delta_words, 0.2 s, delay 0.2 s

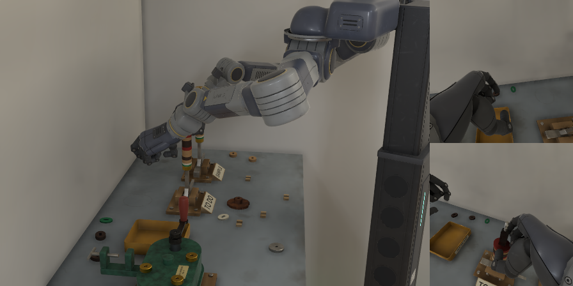R -77 564 1600, -5 86 -50, -99 0 10, 13, tips 18 27 106, 17 66 108, 7 45 63, -10 42 56, -22 42 51. L -148 559 1418, -4 87 49, 100 0 9, 24, tips 17 -20 106, 17 -74 108, 7 -44 74, -10 -40 66, -22 -39 60. Base. Camera 782, 0 34 94, 100 -1 0

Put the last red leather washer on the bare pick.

R down 1 tipaway 0 open 9t499493500i499507500m500499501r500500501l500500500 L right 0 open 1t500500500i500500500m500500500r500500500l500500500 B500500500
